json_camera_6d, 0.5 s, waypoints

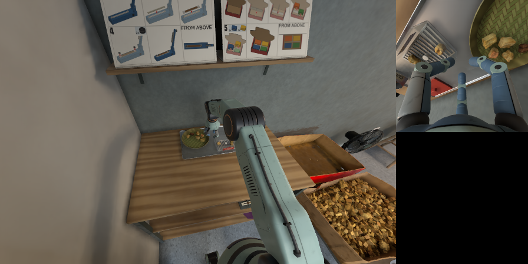R 103 15 933, 9 62 78, -52 -64 57, 33, tips 0 -24 147, 21 12 146, -21 12 147. Base. Camera 747, 0 -72 -70
{"arm": {"position": [0.103, 0.015, 0.933], "rotation": [-0.850, 0.455, -0.267, -0.520, -0.637, 0.569], "gripper": 0.033, "thumb": [0.000, -0.024, 0.147], "index": [0.021, 0.012, 0.146], "middle": [-0.021, 0.012, 0.147]}, "base": [0.000, 0.000, 0.000]}

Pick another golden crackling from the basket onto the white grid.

{"arm": {"position": [0.031, 0.036, 0.964], "rotation": [-0.883, 0.329, -0.335, -0.469, -0.644, 0.604], "gripper": 0.033, "thumb": [0.000, -0.024, 0.147], "index": [0.021, 0.012, 0.146], "middle": [-0.021, 0.012, 0.147]}, "base": [0.000, 0.000, 0.000]}
